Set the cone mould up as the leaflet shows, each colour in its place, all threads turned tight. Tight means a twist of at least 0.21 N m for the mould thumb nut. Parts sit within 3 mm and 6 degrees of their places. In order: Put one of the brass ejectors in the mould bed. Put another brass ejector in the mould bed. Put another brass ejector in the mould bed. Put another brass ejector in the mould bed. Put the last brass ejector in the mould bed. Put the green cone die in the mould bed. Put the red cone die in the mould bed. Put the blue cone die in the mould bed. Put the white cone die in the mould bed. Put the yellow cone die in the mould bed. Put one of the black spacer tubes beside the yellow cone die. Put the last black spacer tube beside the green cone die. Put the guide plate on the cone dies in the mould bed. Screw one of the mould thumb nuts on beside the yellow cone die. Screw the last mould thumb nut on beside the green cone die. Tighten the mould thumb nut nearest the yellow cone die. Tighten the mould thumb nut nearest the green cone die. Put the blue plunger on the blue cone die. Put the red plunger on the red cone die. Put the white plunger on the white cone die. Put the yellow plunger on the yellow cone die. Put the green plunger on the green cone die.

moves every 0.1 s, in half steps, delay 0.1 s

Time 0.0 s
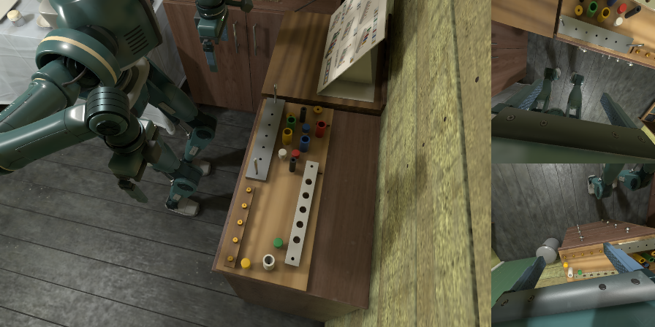C560 R442651334500600500520500598110e370616323 L473655427500600500480500402110e486608501

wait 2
R500504500502504500500
R502508500504510500500e500514496
R504514500504514500500e503522494
R506520501506520499500e507526493
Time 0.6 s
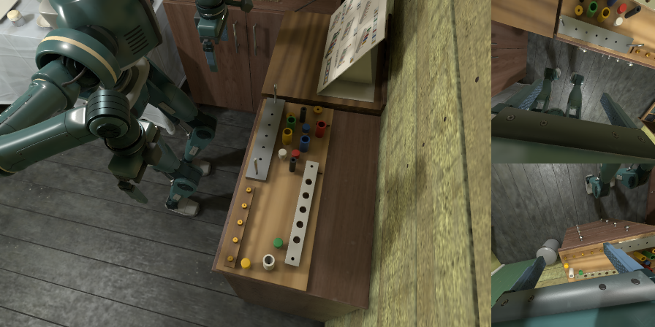C560 R442653334500600503526497597110e370618323 L473655427500600500480500402110e486608501

R509526505508524499500e505534491
R515528508510528499500e513538490
R520530512510530499500e519540490
R524532515510532501500e525544489
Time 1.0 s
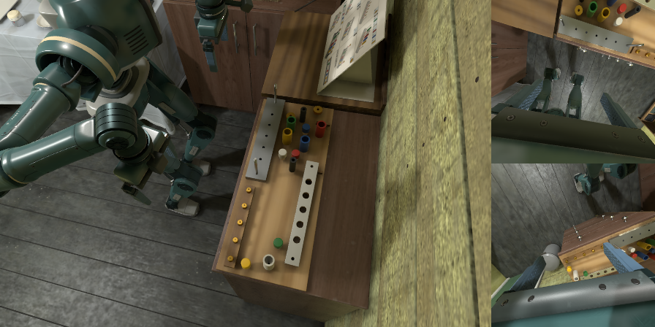C560 R445659335502600509545491589110e373626321 L473655427500600500480500402110e485608501

R531530522508532503500e533542490
R536530528509532505500e541538491
R540526531507530505500e547532492 Le498498500
R541522535502530504500e552524494
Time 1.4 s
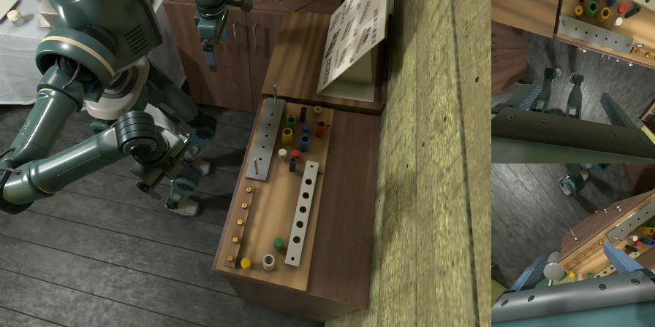C560 R452665341502599515564488576110e381634319 L473655427500600500480500402110e486608501

R545514539499530504500e558516497 Le500502500
R545512537495526507500e560508497
R540506531493524505500e555498501 Le500498500
R534502530492524503500e550492500
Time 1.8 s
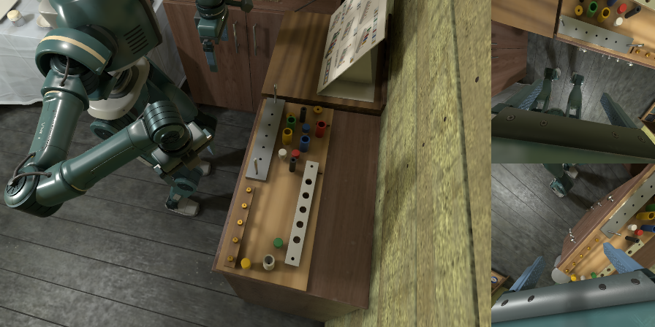C560 R460667347500599512577492564110e390636318 L473655427500600500480500402110e486608501

R529498525490520501500e543488503 Le500504500
R525496521490518501500e539484503 Le500502498
R522496517490516501500e533482506
R518496512492512501500e527486505
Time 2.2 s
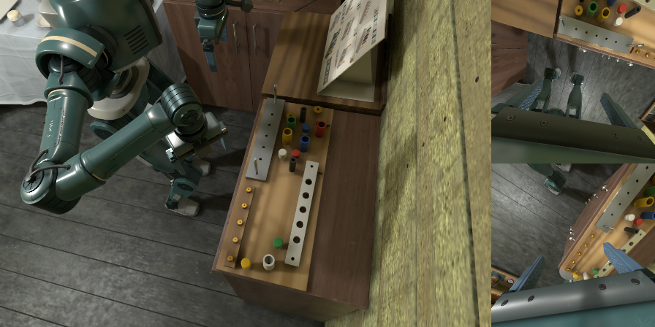C560 R466667353500600504585498552110e400634319 L473655427500600500480500402110e486608501

R511496507494508501500e519490504
R504498503496506500500e510492503
R502500502
hold
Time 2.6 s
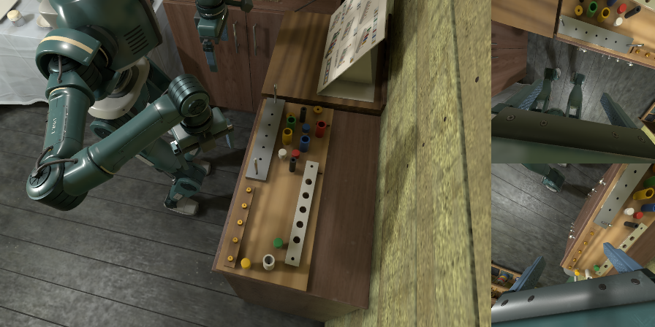C560 R468666354499600500588500547110e404631319 L473655427500600500480500402110e486608501

hold
hold
B502497499
B507490498
B512483497
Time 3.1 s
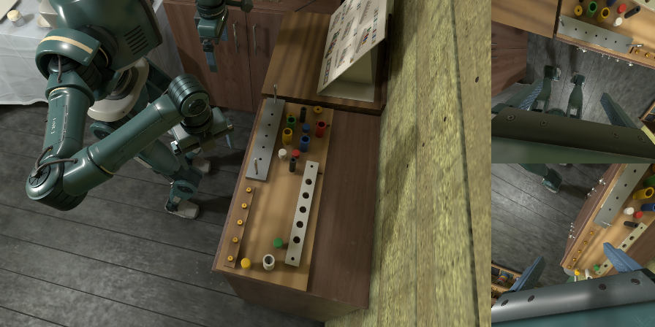C560 R469666352500600500588500547110e405631318 L474655426500600500480500402110e486608499

R501502496 B516476497
B520471496
B522467495
B523466494
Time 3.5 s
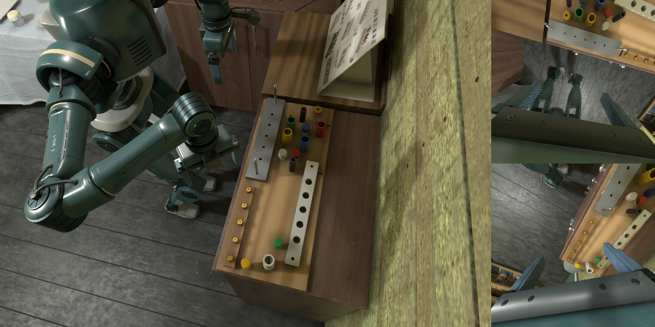C560 R473666338500600500589500546110e409631304 L479655412500600500479500402110e492608485

B523467495
B521470495
B518473496
B515478496
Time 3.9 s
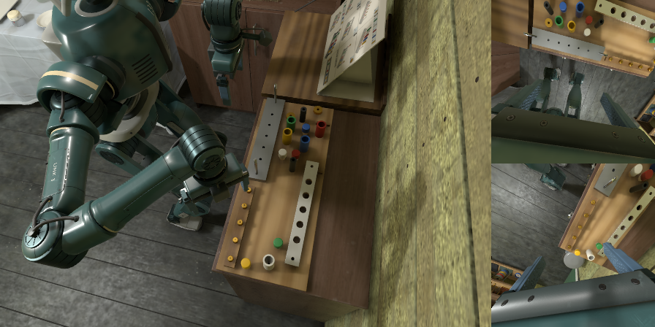C560 R477666324500600500590500544110e412631293 L484656397499600500477500403110e498608472

B510485497
B505493499
hold
hold
